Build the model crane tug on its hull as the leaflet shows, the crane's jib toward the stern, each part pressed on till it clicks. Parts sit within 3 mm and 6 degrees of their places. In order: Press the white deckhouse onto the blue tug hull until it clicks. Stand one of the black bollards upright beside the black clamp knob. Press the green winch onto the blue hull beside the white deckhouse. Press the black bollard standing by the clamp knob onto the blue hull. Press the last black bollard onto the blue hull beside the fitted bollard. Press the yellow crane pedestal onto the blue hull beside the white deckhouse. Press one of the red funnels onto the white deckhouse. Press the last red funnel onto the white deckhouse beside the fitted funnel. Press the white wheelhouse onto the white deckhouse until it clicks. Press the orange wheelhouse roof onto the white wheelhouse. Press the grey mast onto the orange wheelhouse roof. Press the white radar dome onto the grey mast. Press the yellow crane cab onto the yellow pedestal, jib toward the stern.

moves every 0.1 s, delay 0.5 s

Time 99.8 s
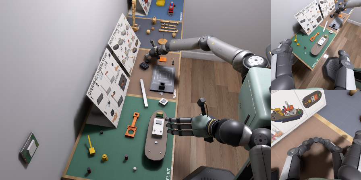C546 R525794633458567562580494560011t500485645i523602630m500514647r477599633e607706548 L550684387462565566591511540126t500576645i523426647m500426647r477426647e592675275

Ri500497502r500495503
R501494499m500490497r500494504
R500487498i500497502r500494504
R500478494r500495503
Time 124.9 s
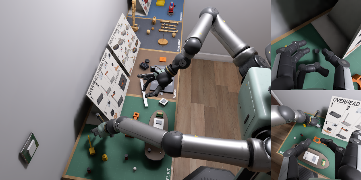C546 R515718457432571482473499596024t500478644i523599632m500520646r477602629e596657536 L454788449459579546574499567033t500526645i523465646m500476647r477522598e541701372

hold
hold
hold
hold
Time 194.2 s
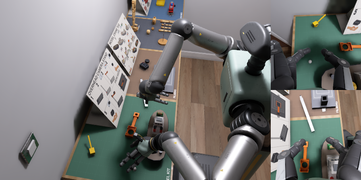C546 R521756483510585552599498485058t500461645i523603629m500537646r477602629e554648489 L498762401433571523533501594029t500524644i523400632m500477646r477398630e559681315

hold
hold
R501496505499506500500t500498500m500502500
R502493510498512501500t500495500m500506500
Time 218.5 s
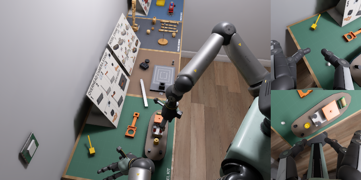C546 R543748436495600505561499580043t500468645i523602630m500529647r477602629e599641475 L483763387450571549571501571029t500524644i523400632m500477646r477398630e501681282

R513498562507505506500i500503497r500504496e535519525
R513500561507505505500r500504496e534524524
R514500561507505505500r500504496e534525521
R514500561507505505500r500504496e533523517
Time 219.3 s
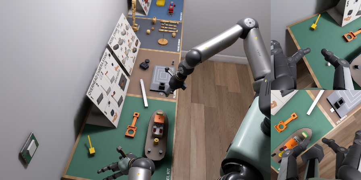C546 R552746490480595524571497570034t500473645i523603629m500525646r477599632e632651495 L483763387450571549571501571029t500524644i523400632m500477646r477398630e501681282

R512503559507505505500r500504496e520527507
R513504560507505505500
R513505560507505505500
R512505561508504505500r500504496
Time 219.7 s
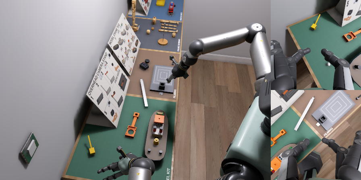C546 R557746518475591534576496565034t500473645i523603629m500525646r477599633e646661501 L483763387450571549571501571029t500524644i523400632m500477646r477398630e501681282

R512506560508504504500
R512508559507504504500e500516503
R511510559507504505500r500504496
R511513558508504505500
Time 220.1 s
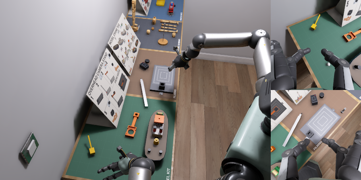C546 R562748545472585544581496559034t500473645i523603629m500525646r477598633e654671503 L483763387450571549571501571029t500524644i523400632m500477646r477398630e501681282

R510516557508504504500
R509520555507504504500
R508525550507504504500r500504496
R507529543507503503500
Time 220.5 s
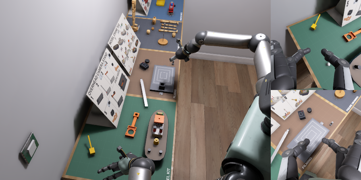C546 R567752572470579554584495554034t500473645i523603629m500525646r477598633e656677504 L483763387450571549571501571029t500524644i523400632m500477646r477398630e501681282

R504532533505502502500r500506494
R502532523503501502500
R500530513
R498526505r500504496
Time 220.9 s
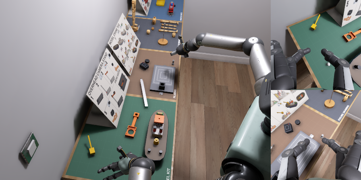C546 R571761597470571564588495548034t500473645i523603629m500525646r477598633e649684505 L483763387450571549571501571029t500524644i523400632m500477646r477398630e501681282

R498520501
R499514500
R500506499
R500501498
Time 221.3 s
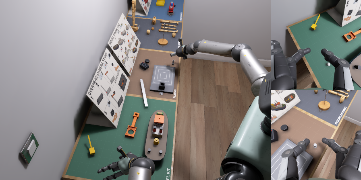C546 R574775609470568567589494545034t500473645i523603629m500525646r477599632e638694505 L483763387450571549571501571029t500524644i523400632m500477646r477398630e501681282

Rr500504496
hold
hold
hold
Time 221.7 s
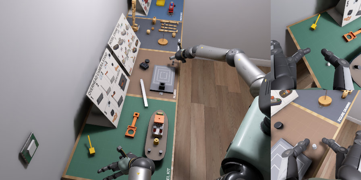C546 R573782610470567567589495546034t500473645i523603629m500525646r477598633e634700504 L483763387450571549571501571029t500524644i523400632m500477646r477398630e501681282

R500498497r500504496
R499497497
hold
R500498498
Rr500506494
hold
R501500497t500504500m500498501r500505496
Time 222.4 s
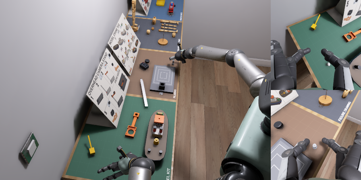C546 R573782609470567567589494546034t500473645i523603629m500525646r477598633e634699504 L483763387450571549571501571029t500524644i523400632m500477646r477398630e501681282

R502502493501500500500t500505500m500496501
R502508491t500505500m500495500
R502516495t500505500m500494500
R501519498t500505500m500494500
R500515499t500505500m500494500
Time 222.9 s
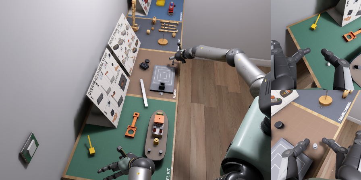C546 R573782609470567567589495546033t500474645i523603629m500525646r477600632e634699504 L483763387450571549571501571029t500524644i523400632m500477646r477398630e501681282

R500507498t500505500m500494500
Rt500505500m500494500
Rt500505500m500494500
R501498499t500505500m500494500
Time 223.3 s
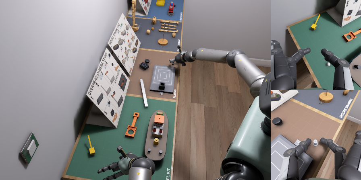C546 R573789607470567568589494546022t500479645i523603629m500519647r477603629e634703504 L483763387450571549571501571029t500524644i523400632m500477646r477398630e501681282

Rt500501500m500498499
Rt500504498i500498502m500492496r500499501
Rt500508496i500494505m500486493r500496504
Rt500511495m500483492r500493506
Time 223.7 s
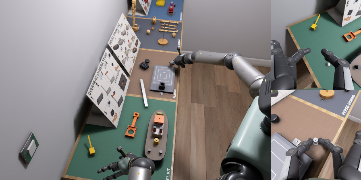C546 R573791607469567568589494546010t500484645i523603629m500512647r477603629e633704503 L483763387450571549571501571029t500524644i523400632m500477646r477398630e501681282

Ri500494505r500493506
Ri500494505r500494505
Ri500494505r500494505
Ri500493505r500494504
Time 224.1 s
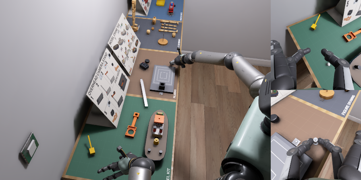C546 R573791607470567568589494546007t500486645i523601630m500511647r477602630e633704503 L483763387450571549571501571029t500524644i523400632m500477646r477398630e501681282

Ri500493504r500495503
Ri500496503r500496502
R500495498i500495503r500495503
R500488498i500495503r500494504
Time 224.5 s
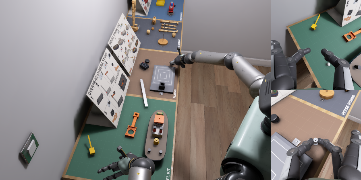C546 R573791607470567568589494546006t500486644i523594636m500511646r477594636e633704503 L483763387450571549571501571029t500524644i523400632m500477646r477398630e501681282

R500478497i500498501r500493504
R499468493i500499501r500496502
R498460486i500498501r500499500
R495455477500499500500i500499500r500499500
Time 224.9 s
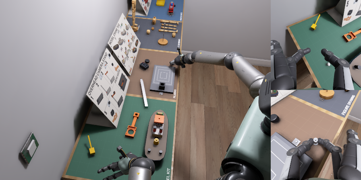C546 R573790607470567568589494546006t500486644i523588641m500511646r477588640e633704504 L483763387450571549571501571029t500524644i523400632m500477646r477398630e501681282

R492453467500498500500i500502499r500498501e527469501
R490458457499497500500i500500499r500497501
R487463449499496500500
R486471444500496499500i500499500r500497501
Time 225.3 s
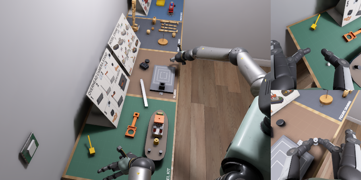C546 R572778604470567568589494546006t500486644i523585642m500511646r477582644e641695505 L483763387450571549571501571029t500524644i523400632m500477646r477398630e501681282

R485478441500496499500i500496502
R484482440499496500500i500495502
R485486440499496500500
R485490439500496500500
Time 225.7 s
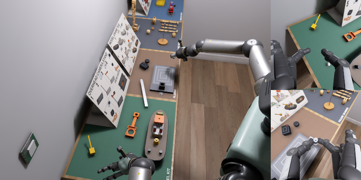C546 R567759584466567566586494550006t500486644i523583643m500511646r477579645e655683505 L483763387450571549571501571029t500524644i523400632m500477646r477398630e501681281

R484492438500496500500e490491501
R483494438499496500500e482489502
R484495437499496500500e475489503
R484497437499496499500e470489502
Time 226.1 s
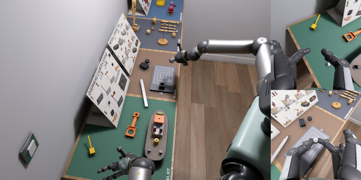C546 R562752561463567564584494555006t500486644i523579645m500511646r477578645e661681504 L483763387450571549571501571029t500524644i523400632m500477646r477398630e501681282

R484497437500496500500e460485501
R485500438500496500500
R484500438499496499500
R484500436499496499500e432469485
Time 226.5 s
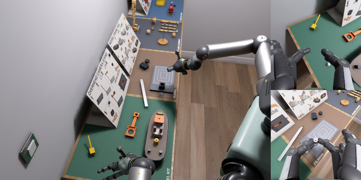C546 R556749534459567562580494560006t500486644i523578645m500511646r477578645e656677504 L483763387450571549571501571029t500524644i523400632m500477646r477398630e501681282

R484501436499496500500e424452470
R485501437500497500500e422457461
R486503439500497499500e426469454
R487504441499497500500e432467441
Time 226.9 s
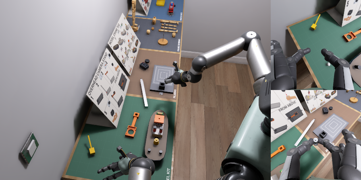C546 R549749507455567559576494565006t500486644i523578645m500511646r477578645e637671503 L483763387450571549571501571029t500524644i523400632m500477646r477398630e501681282

R488505445499497500500e440466431
R490506452500497499500e454476436
R492507459500497499500e465487445
R494508467499498500500e474498461
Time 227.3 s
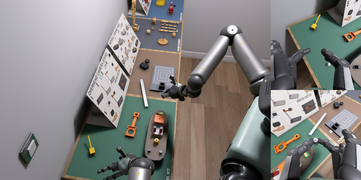C546 R542749480452567557572493569006t500486644i523578645m500511646r477578645e605654487 L483763387450571549571501571029t500524644i523400632m500477646r477398630e501681282

R495509476499498500500e482504476
R497510485e486507482
R499508491e491504487
hold
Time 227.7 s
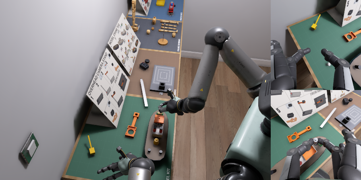C546 R538752459450567555569493572006t500486644i523578645m500511646r477578645e583643458 L483763386450571549571501571029t500524644i523400632m500477646r477398630e501681282

R502500499
hold
hold
hold
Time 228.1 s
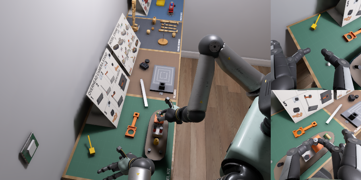C546 R536756452449567554568493573006t500486644i523578645m500511646r477578645e577644449 L483763387450571549571501571029t500524644i523400632m500477646r477398630e501681282

hold
R502500502
hold
hold
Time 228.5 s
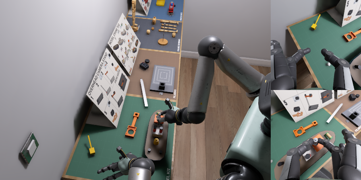C546 R536756452449567554568493573006t500486644i523578645m500511646r477578645e577644449 L483763387450571549571501571029t500524644i523400632m500477646r477398630e501681282

R502500500
hold
hold
R502500502
R503501504
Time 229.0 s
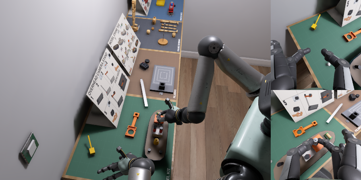C546 R536757452449567553568493573006t500486644i523578645m500511646r477578645e577644449 L483763387450571549571501571029t500524644i523400632m500477646r477398630e501681282

R503501505
R502501505499501500500
R502501503
hold
hold
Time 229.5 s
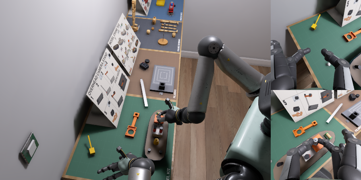C546 R536757452449567554568493573006t500486644i523578645m500511646r477578645e577645450 L483763387450571549571501571029t500524644i523400632m500477646r477398630e501681282

hold
hold
R502501500502499501500
R501503500503499502500
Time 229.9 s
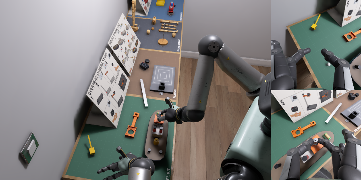C546 R536758454450568553569494573006t500486644i523578645m500511646r477578645e577645451 L483763387450571549571501571029t500524644i523400632m500477646r477398630e501681282

R501504500
R501503501
hold
R502500500
hold
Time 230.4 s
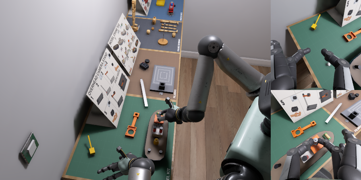C546 R537758454449567554568493573006t500486644i523578645m500511646r477578645e575646449 L483763387450571549571501571029t500524644i523400632m500477646r477398630e501681282

hold
Rt500514494i500502500m500478489r500502499
R502502500t500525486i500504498m500463475r500504498
R502504501t500536475i500503499m500450456
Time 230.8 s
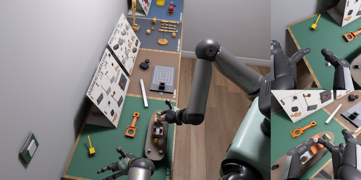C546 R536759454448566555568493573006t500486644i523578645m500511646r477578645e575647449 L483763387450571549571501571029t500524644i523400632m500477646r477398630e501681282

R501505501t500536475i500500499m500450455r500501500
R502506500i500498501m500450455r500498501
R502508500t500534477i500497501
R502510500i500498501
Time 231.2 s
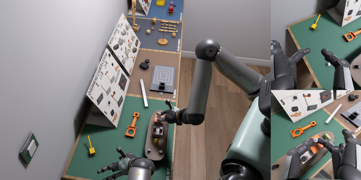C546 R536760454448566555568493573005t500487644i523580644m500510646r477579644e574648448 L483763387450571549571501571029t500524644i523400632m500477646r477398630e501681282

R502511500
R502513500
R501500501499500500500
R502499501499500499500
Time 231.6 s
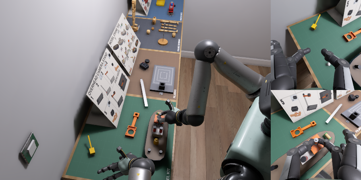C546 R536760454448565555568493573003t500489643i523579644m500511646r477579644e573649448 L483763386450571549571501571029t500524644i523400632m500477646r477398630e501681282

hold
hold
hold
hold
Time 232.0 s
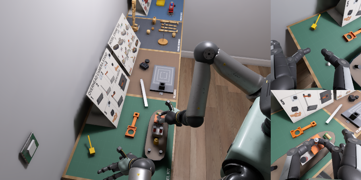C546 R536760454447565555568493573003t500489643i523578645m500511646r477579644e573649448 L483763386450571549571501571029t500524644i523400632m500477646r477398630e501681282

R502498500499500500500
R503496500
R502496500
R502496500
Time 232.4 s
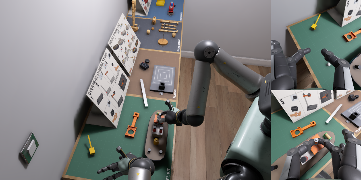C546 R536760454448565555568492573003t500489643i523578645m500510646r477579644e574649448 L483763386450571549571501571029t500524644i523400632m500477646r477398630e501681282

hold
hold
R502497500t500519490m500469482
R502498500t500501500m500499500
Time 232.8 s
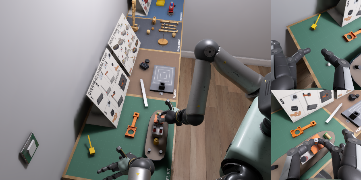C546 R536760454448566555568493573004t500489643i523578645m500510646r477579644e574648449 L483763387450571549571501571029t500524644i523400632m500477646r477398630e501681282

Rt500499500m500501500
R502497500
R502494500t500500499m500500499
R502490500t500500499m500500499
R502483500t500496499i500502499m500504499r500502499
R502479499t500492500i500512494m500508499r500512494
R502485499t500492501i500517491m500507500r500517490
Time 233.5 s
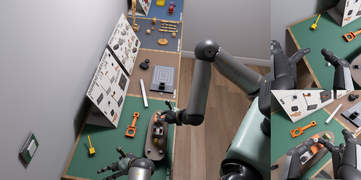C546 R536760454448565555568493573008t500486644i523578645m500512647r477579644e574648449 L483763387450571549571501571029t500524644i523400632m500477646r477398630e501681282

Rt500495502i500516490r500516490
Rt500498501i500512491r500512491
Rt500500501i500505496r500509493
R501498500 L501498501t500503501m500497501
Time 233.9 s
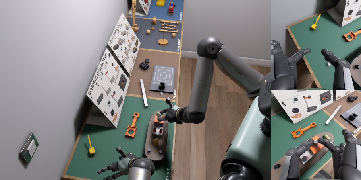C546 R536754454448565555568493573012t500484643i523579644m500514646r477580644e579642450 L483763387450571549571501571029t500524644i523400632m500477646r477398630e501681282

R502491500 L499491505t500505501m500495501
R502481500i500504496r500501499 L497484512499502500500m500495500
R501471501i500504496 L501485523496505499500t500504500
R501464501 L509492529493507498500
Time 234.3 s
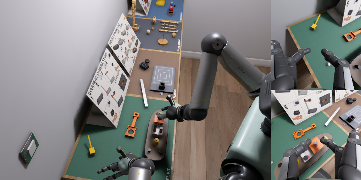C546 R536752454448566555568493573024t500478645i523595636m500520646r477598633e579642450 L483763387450571549571501571029t500524644i523400632m500477646r477398630e501681282

R501455503e537470510 L526506520493507498500
R502448504500499500500e546468512 L541520504494506498500
R502442505500498500500e553472518 L543531492496504498500
R502442509499497500500e556479522 L534535490498503499500
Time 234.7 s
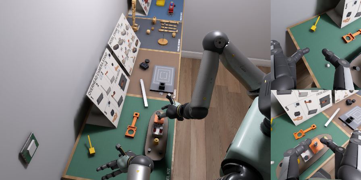C546 R536746454448566555568493573023t500479645i523599633m500520646r477602630e585636452 L482759390451572549572502569037t500528645i523400632m500473647r477398630e499677287

R501443517499495500500e561487528 L524539492498502500500e495530506
R501448524498494500500e561498531 L515536495e497534500
R503455536498492500500 L509532496
R504465544498490500500 L505526498
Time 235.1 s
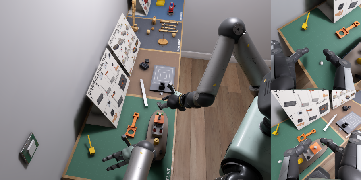C546 R536726455448566554567493574023t500479645i523598633m500520646r477602629e604623457 L494764396458578547579505562040t500530645i523400632m500472646r477398630e494676300

R505479548498489499500e550540549 L503519499
R505491548498489499500e540546544 L501513499
R504503542498491499500e531539531 L500506500
R503510534498492500500e524531521
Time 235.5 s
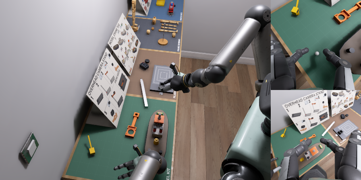C546 R536703463444567548561495579023t500479645i523598633m500520646r477602629e631622471 L503780393460579546580506560040t500530645i523400632m500472646r477398630e493689302

R503515521499495500500
R502515510
R501510503501499500500
L501500499
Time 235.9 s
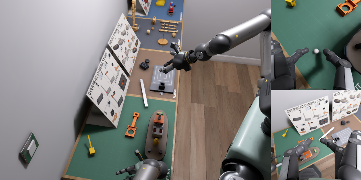C546 R537696483438570536548497588023t500479645i523598633m500520646r477602629e649638489 L504788393459579546580506560040t500530645i523400632m500472646r477398630e493693301

hold
hold
hold
hold
